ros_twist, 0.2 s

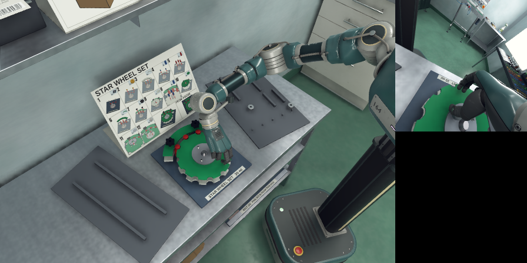R 500 -158 867, 0 0 -100, -34 94 0, 41, tips 23 17 124, 23 72 125, 6 73 125, -10 41 66, -21 38 59. Base. Camera 719 401 1812, -13 -58 -80, -98 22 1

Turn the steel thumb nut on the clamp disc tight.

twist: {linear: {x: 0.045, y: 0.037, z: 0.002}, angular: {x: 0.00, y: 0.00, z: 0.00}}
gripper: {position: 0.032}
thumb: {thumb_x: -0.010, thumb_y: 0.011, thumb_z: -0.002}
index: {index_x: 0.000, index_y: 0.000, index_z: 0.000}
middle: {middle_x: 0.000, middle_y: 0.000, middle_z: 0.000}
ring: {ring_x: 0.000, ring_y: 0.000, ring_z: 0.000}
little: {little_x: 0.000, little_y: 0.000, little_z: 0.000}
cmd_vel: {linear: {x: -0.002, y: 0.000}, angular: {z: 0.00}}
